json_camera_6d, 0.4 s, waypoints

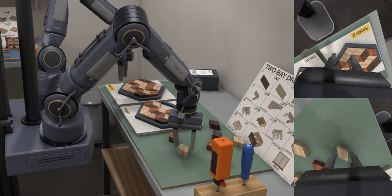R 127 162 1366, -3 92 38, -98 -10 18, 46. L -109 -99 1796, -3 93 38, 27 -36 90, 46. Base. Camera 707, 3 -92 -38
{"right": {"position": [0.127, 0.162, 1.366], "rotation": [-0.203, 0.369, -0.907, -0.979, -0.102, 0.177], "gripper": 0.046}, "left": {"position": [-0.109, -0.099, 1.796], "rotation": [-0.963, -0.129, 0.235, 0.267, -0.357, 0.895], "gripper": 0.046}, "base": [0.000, 0.000, 0.000]}

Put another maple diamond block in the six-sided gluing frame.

{"right": {"position": [0.127, 0.164, 1.367], "rotation": [-0.203, 0.369, -0.907, -0.979, -0.102, 0.178], "gripper": 0.034}, "left": {"position": [-0.109, -0.099, 1.796], "rotation": [-0.963, -0.129, 0.235, 0.267, -0.357, 0.895], "gripper": 0.046}, "base": [0.000, 0.000, 0.000]}
